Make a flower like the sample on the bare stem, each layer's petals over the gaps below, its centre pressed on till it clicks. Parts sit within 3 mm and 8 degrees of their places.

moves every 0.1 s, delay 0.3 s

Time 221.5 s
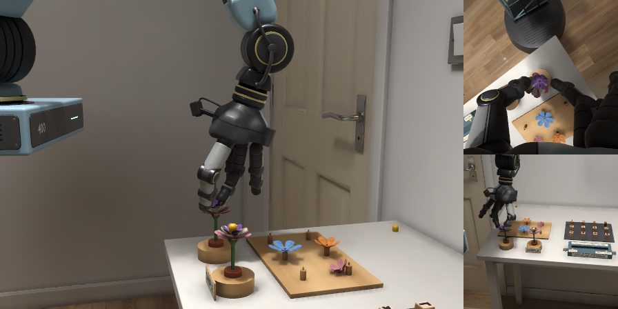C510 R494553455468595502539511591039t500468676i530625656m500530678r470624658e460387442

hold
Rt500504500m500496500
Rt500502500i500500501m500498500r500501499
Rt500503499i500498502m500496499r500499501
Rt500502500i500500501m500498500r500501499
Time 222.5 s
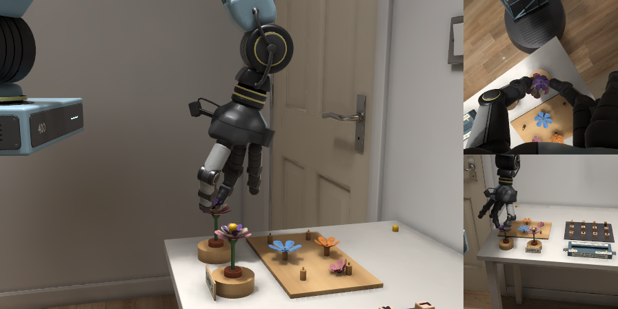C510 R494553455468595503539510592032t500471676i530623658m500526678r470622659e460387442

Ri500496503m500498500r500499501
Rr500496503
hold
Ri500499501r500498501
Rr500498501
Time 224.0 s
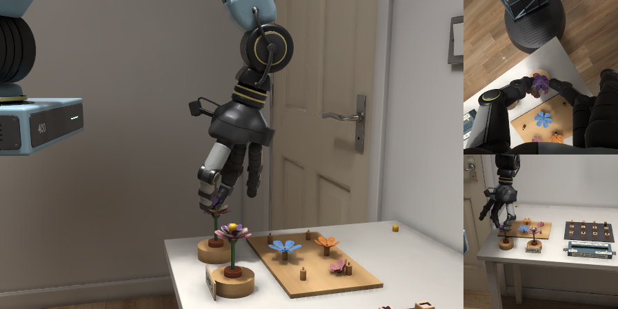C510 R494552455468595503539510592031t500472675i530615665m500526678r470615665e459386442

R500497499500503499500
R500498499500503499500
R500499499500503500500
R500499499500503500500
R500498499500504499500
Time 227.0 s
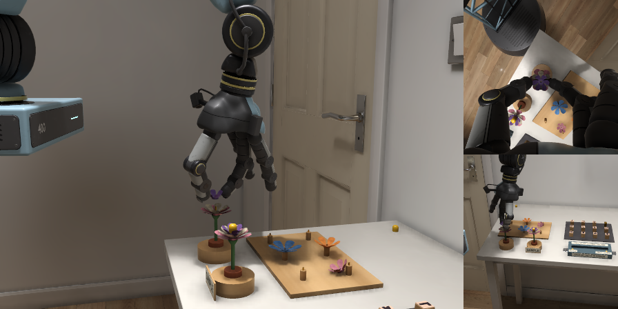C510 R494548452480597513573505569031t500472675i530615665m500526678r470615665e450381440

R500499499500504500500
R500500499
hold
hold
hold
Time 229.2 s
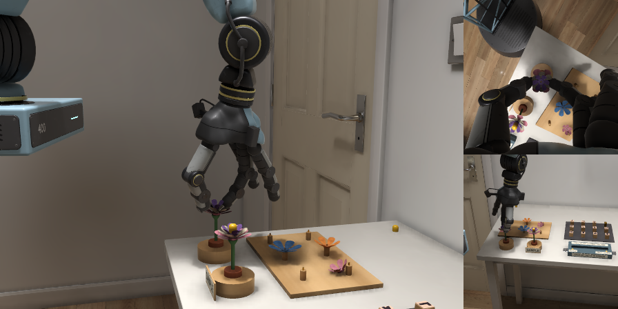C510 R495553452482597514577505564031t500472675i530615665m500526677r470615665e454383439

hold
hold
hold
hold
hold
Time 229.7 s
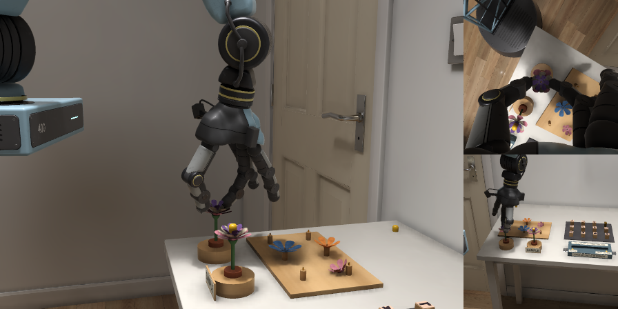C510 R495553452482597514577505564031t500471675i530615665m500526677r470615665e454383439

R500501500500499500500
R500501500500497500500
R500501501500496500500
R500501501500496500500
hold
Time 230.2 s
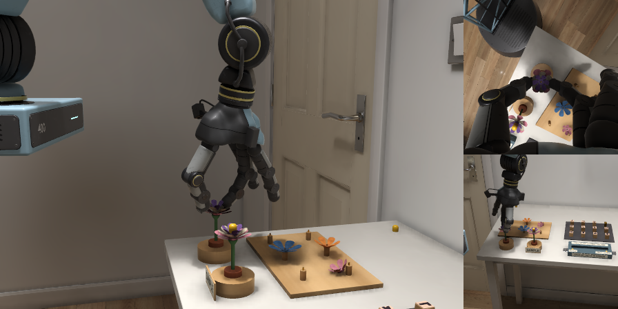C510 R495553452482597514576505565031t500471675i530615665m500526677r470615665e454383439

hold
hold
Rt500495502i500501499m500507503r500501499
Rt500472507i500505496m500529506r500505497
Rt500453506i500508493m500541506r500508494
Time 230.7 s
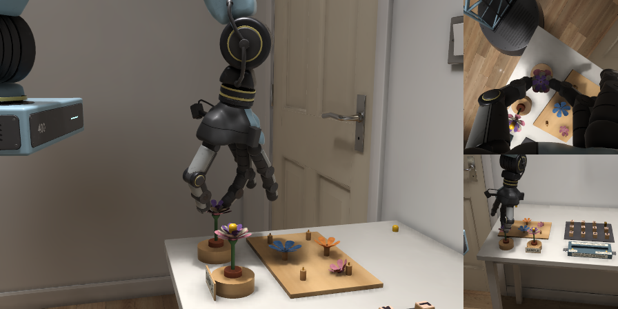C510 R495553452482597513574505568031t500471675i530615665m500526677r470615665e454383439

R500501500t500447500i500509493m500554499r500508493
Rt500460495m500540495
Rt500475493m500525494r500505496
hold
Rt500495498
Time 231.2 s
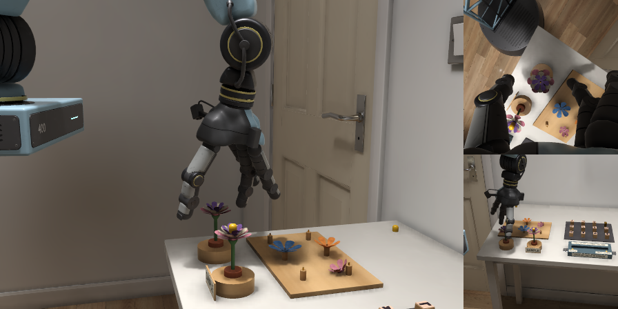C510 R495553452481597513573505568137t500420680i530625657m500580682r470620661e454383439

R500498500t500498499m500500499
R502490501500499499500t500503499m500495500
R507482503500497499500t500507499m500492500r500502498
R518484507500492497500t500509499m500490500
R530493512500487495500t500510500m500490500
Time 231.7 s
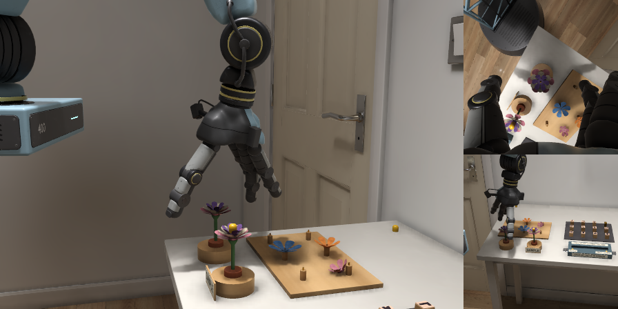C510 R495552452482597513573504568152t500410676i530624657m500588678r470623659e453382439

R538499515500484493500t500509500m500490500
R541500516500484493500t500508500m500490500
R541500516501484493500t500506500m500489500
R541500515501483492500t500506500m500489500
R540500515501483492500t500507500m500489500
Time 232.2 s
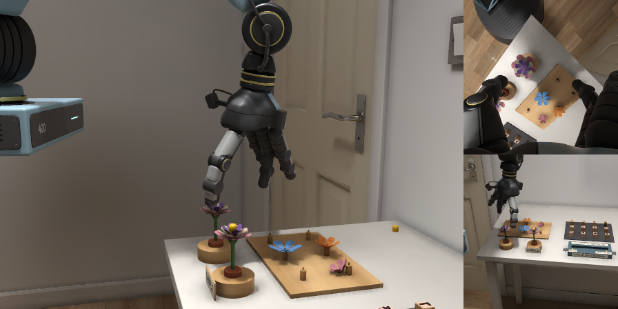C510 R510547457488599510557499582124t500424676i530624657m500572678r470622659e455383442

R540500516500483492500t500508500m500489500
R541500516500484492500t500508500m500489500
R541500516501484492500t500508500m500489500
R541500515501484492500t500509499m500488495
R541501514500483492500t500509499m500488490
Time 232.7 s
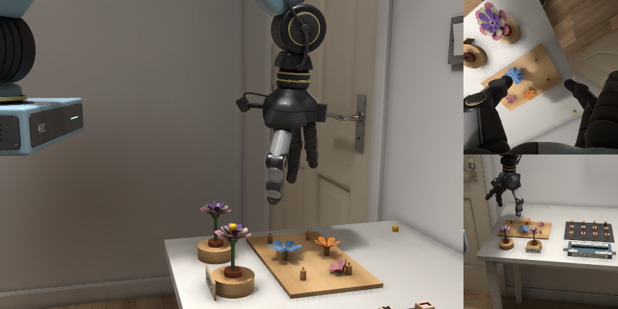C510 R531548465497600508530493595098t500434676i530624657m500555678r470622659e463388443

R541500515500483492500t500509500m500489486
R540499515501484492500t500509500m500490486
R540500515501484492500t500509499m500490491
R541502515501483492500t500510494m500490496
R541508516500483492500t500511489m500490499
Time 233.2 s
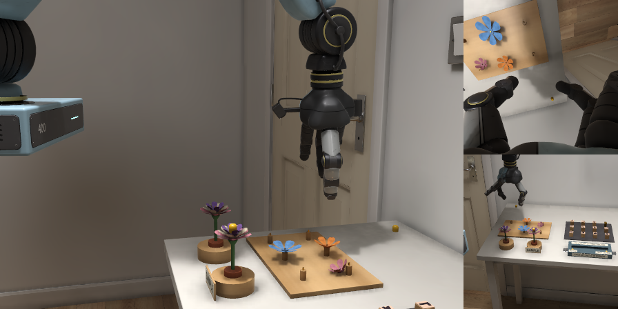C510 R552547473507599510500490599067t500445676i530624657m500536664r470622659e471396441

R540516515501484492500t500511485m500495500
R538527514501485492500t500511487m500495500
R535534513501486493500t500510492m500496500
R532537512500487493500t500508497m500497500
R529536511500488494500t500506499
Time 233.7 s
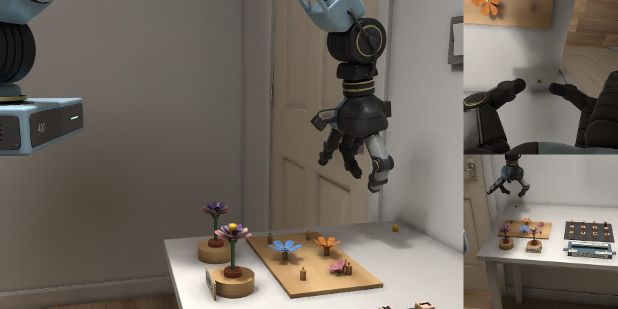C510 R574555481516598515468491594036t500464660i530624657m500524660r470622659e482408439

R522529508500491495500t500505500
R516520505501494496500t500506500
R508510503t500503499i500499500m500496498r500502498
Rt500501500i500500499m500499500
Rt500502500i500501499m500501500
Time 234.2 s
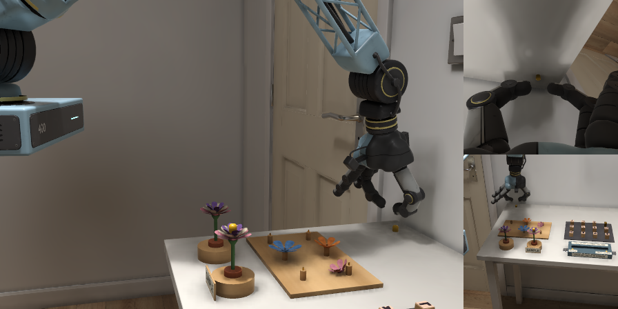C510 R586569486521596518452494588026t500472658i530624657m500522660r470622659e493425438

Rt500503500i500502498m500496499r500502498
Rt500501500i500504496m500501500r500503497
R502505500t500501500i500505496r500505496
R505513501m500503501
R506520502r500504496
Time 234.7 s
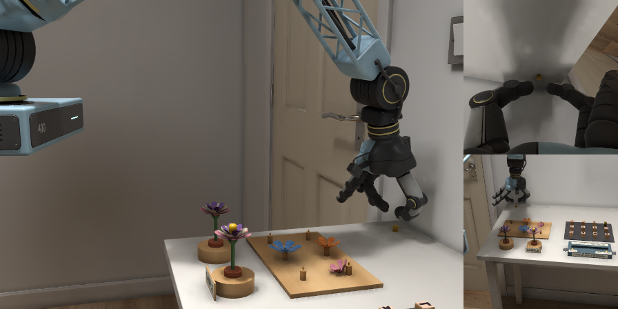C510 R586570486521596519452494587020t500476657i530620661m500519659r470621661e494426438

R505520502r500501499
R503514502
hold
R500502501
hold
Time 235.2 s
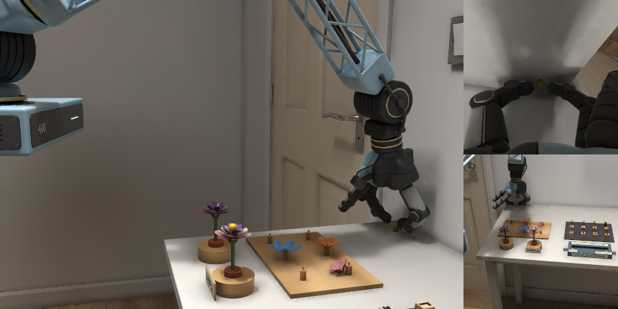C510 R589578487521596519452494587022t500476658i530623658m500521660r470625657e497433439

R500500500
Rt500502500i500501498m500499500
Rt500505500m500495500
hold
Rt500504500m500495500
Rt500503500m500495500
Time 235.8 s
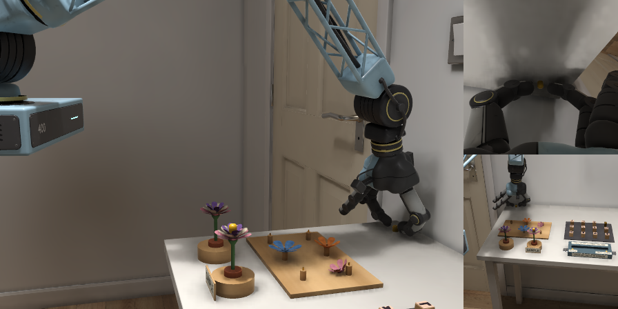C510 R589578487521596519452494587021t500476658i530622659m500521660r470625657e497433439

Rt500503500m500495500
Rt500503500m500495500
Rt500504500m500495500
Rt500504500m500495500
Rt500500499m500499499
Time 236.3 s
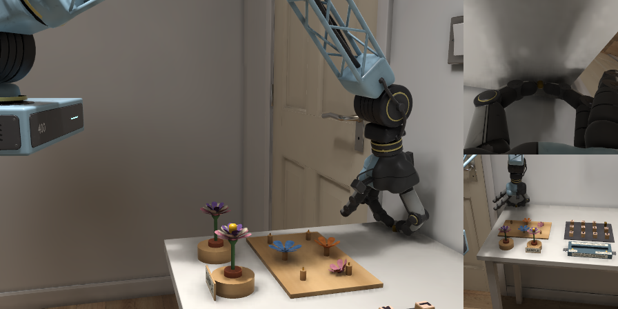C510 R589578487521596519452494587008t500482658i530619662m500513660r470625657e497433439

Rt500501498i500503497m500496497r500496503
Ri500499500r500493506
Rt500503499i500498502m500495498r500493506
Rt500503499i500498501r500492506
Rr500492506
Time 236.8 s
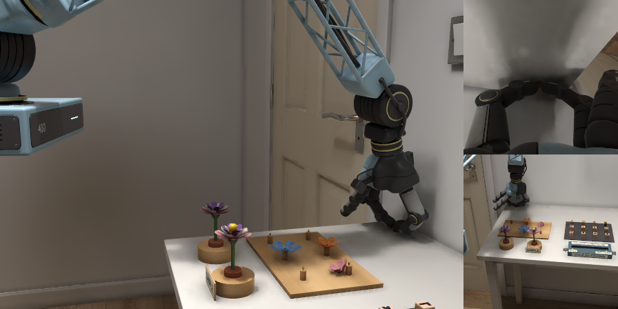C510 R589578487521596519452494587005t500483658i530618663m500511660r470622659e497433439

Ri500500499r500492505
Ri500502498r500493505
Rr500494504
R497498498
R492495495
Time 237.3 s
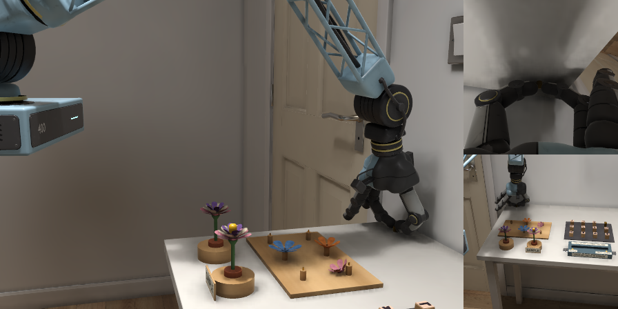C510 R589578487521596519452494587005t500483658i530610669m500511660r470611668e497433439

R486494490
R480497487
R481501487
R487504492
R494505497
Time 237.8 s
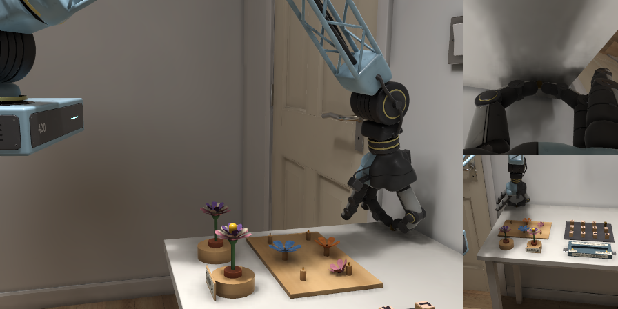C510 R585577484522596519452494587005t500483658i530608670m500511660r470607670e495429437

R499504499
hold
hold
hold
Rt500501500i500503498m500498499
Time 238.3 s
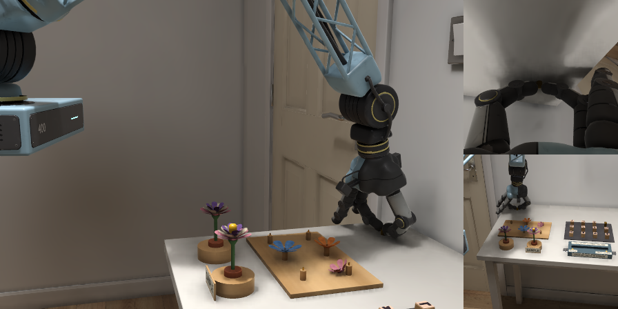C510 R581578482522596519452494587005t500483658i530608670m500511660r470606671e494428435

Rt500500501i500501500m500499500
Rt500499500m500501500
hold
Rt500498500i500499501m500502500
Rt500498500i500501500m500502500
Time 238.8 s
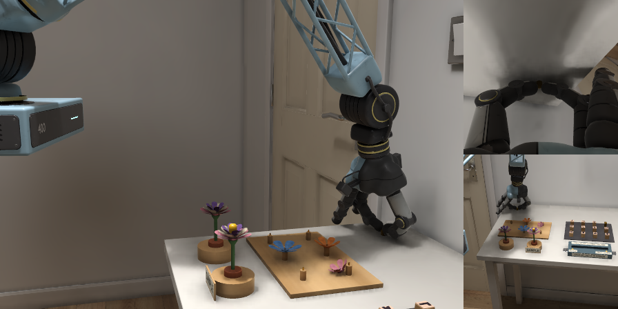C510 R581578482521596519452494587005t500483658i530608670m500511661r470606671e494428435

Rt500495500i500503498m500507500r500504497
Ri500510493m500507500r500511493
Rt500498500i500507495r500514490
Ri500512490r500512491
hold
